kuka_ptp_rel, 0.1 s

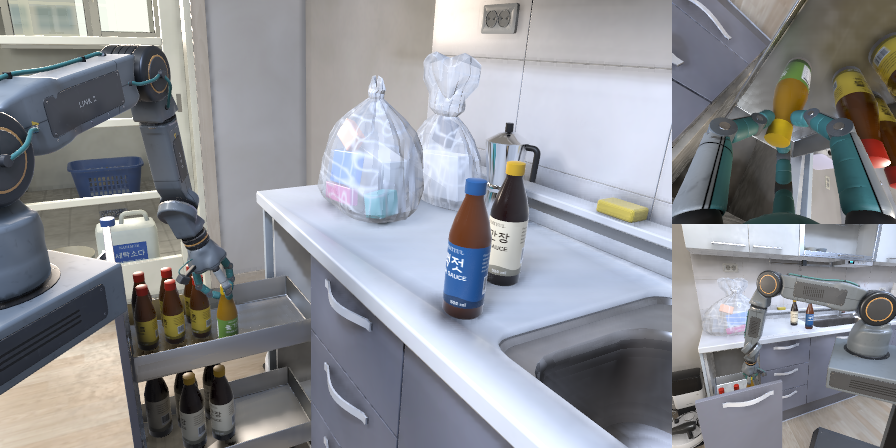R joints -8 74 93 -100 18 41, 624 10 689, 28 -23 -93, 57 82 -3, 22, tips 0 -21 147, 16 8 146, -16 8 146. Torso joints 579. Camera -356 -629 1285, 89 31 -34, 34 -94 1

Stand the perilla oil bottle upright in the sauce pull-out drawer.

GRIP(7.0)
